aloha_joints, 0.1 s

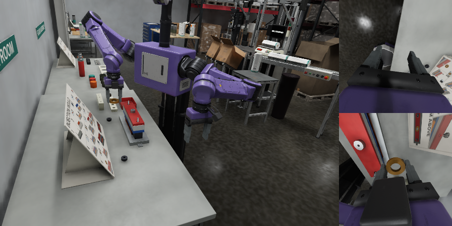R joints 134 25 55 123 -41 -72 38, 372 -62 162, 1 -1 -100, 86 -51 1, 51. L joints 149 98 42 112 -47 -128 -58, 401 469 180, 0 0 -100, 86 -51 0, 72. Torso joints 781. Base. Camera 1070 808 635, -73 -52 -44, -61 79 8
[2.598, 1.708, 0.734, 1.952, -0.812, -2.233, -1.011, 0.77, 2.330, 0.435, 0.957, 2.140, -0.721, -1.257, 0.665, 0.55, 0.781, 0.000, 0.000, 0.000]

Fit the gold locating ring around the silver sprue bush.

[2.598, 1.709, 0.734, 1.952, -0.813, -2.233, -1.012, 0.77, 2.327, 0.226, 1.076, 2.064, -0.635, -1.229, 0.782, 0.44, 0.781, 0.000, 0.000, 0.000]
